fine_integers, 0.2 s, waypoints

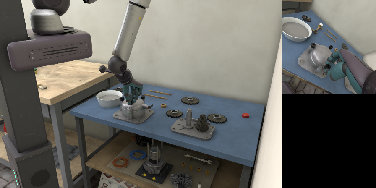R 383 24 107, 0 -1 -100, 94 34 0, 13, tips 14 33 123, 23 61 125, 5 61 124, -10 43 56, -22 41 51. Base. Camera -254 -799 572, 60 70 -38, 76 -65 -1
38342,2422,10707,18044,25666,-114,1307,1416,3320,12312,2258,6124,12487,532,6130,12442,-1020,4323,5572,-2171,4141,5072,0,0,0

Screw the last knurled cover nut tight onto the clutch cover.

37504,3100,9680,18043,25669,-108,0,1710,5909,11223,2112,4655,11983,590,5025,11944,-1034,4354,5545,-2101,4056,5136,13,-38,-2
